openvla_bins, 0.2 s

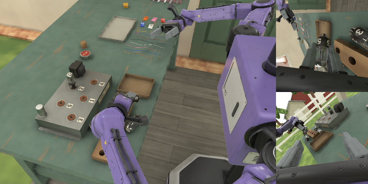R 103 -264 1050, -71 56 -44, -62 -20 76, 94. L -29 27 816, 27 -30 92, -33 86 38, 28. Camera 697, 0 -69 -72

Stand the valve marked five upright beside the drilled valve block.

128 128 128 128 128 128 255 125 129 127 132 127 158 50
